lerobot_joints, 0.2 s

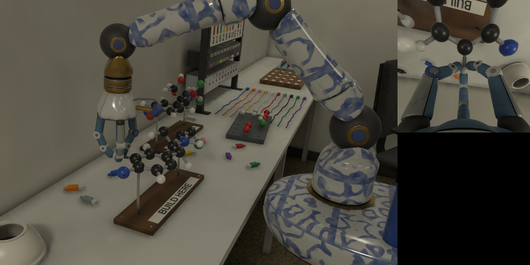R joints -12 37 23 77 -15 68 -36, 546 235 922, 1 0 -100, 31 95 1, 13, tips 0 -13 147, 13 7 147, -14 7 146. Torso joints 452. Base. Camera 75 928 1306, 34 -87 -36, -92 -39 7
{"j1.pos": -11.6, "j2.pos": 37.1, "j3.pos": 22.5, "j4.pos": 77.4, "j5.pos": -14.6, "j6.pos": 67.8, "j7.pos": -36.3, "grip.pos": 9, "thumb_x.pos": 0.0, "thumb_y.pos": -13.2, "thumb_z.pos": 146.7, "index_x.pos": 12.6, "index_y.pos": 7.3, "index_z.pos": 146.9, "middle_x.pos": -13.7, "middle_y.pos": 7.5, "middle_z.pos": 146.1, "t1.pos": 452.1, "forward.pos": 0.0, "left.pos": 0.0, "turn_left.pos": 0.0}

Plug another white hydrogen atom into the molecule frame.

{"j1.pos": -11.6, "j2.pos": 36.8, "j3.pos": 22.6, "j4.pos": 78.0, "j5.pos": -14.5, "j6.pos": 67.6, "j7.pos": -36.2, "grip.pos": 0, "thumb_x.pos": 0.0, "thumb_y.pos": -3.7, "thumb_z.pos": 142.3, "index_x.pos": 0.4, "index_y.pos": -0.5, "index_z.pos": 140.6, "middle_x.pos": -2.6, "middle_y.pos": 1.6, "middle_z.pos": 140.9, "t1.pos": 452.1, "forward.pos": -0.1, "left.pos": 0.0, "turn_left.pos": 0.0}
